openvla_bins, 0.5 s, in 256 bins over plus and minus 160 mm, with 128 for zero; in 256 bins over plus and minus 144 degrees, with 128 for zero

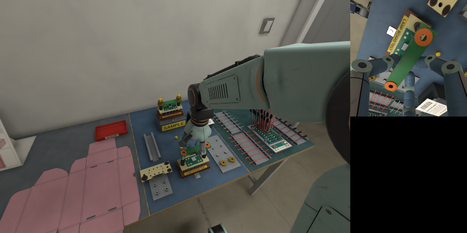R 80 126 573, -1 74 67, -35 -63 70, 26, tips 0 -24 146, 16 11 144, -15 11 144. Base. Camera 611, 0 -75 -66

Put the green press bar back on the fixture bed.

127 132 131 125 129 127 20 128 128 128 128 128 128 128 128 128 128 128 128
